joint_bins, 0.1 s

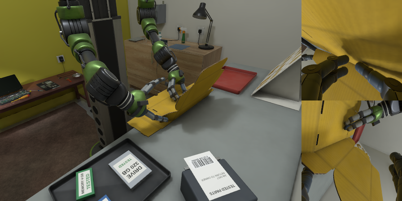R joints 18 -8 87 43 -70 -126, 443 -126 103, 16 96 -25, -42 29 86, 126, tips 0 -76 145, 12 74 147, -12 74 147. L joints -30 -22 90 -45 -35 -27, 407 42 22, 59 -61 -53, 43 79 -43, 11, tips 0 15 145, 12 -13 146, -12 -13 146. Torso joints 772. Base. Camera 794 -556 435, -59 62 -52, 74 68 -3

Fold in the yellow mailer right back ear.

118 126 136 117 124 149 255 128 128 128 128 128 128 128 128 128 128 128 128 128 128 128 73 128 128 128 128 128 128 128 128 128 128 128 128 128
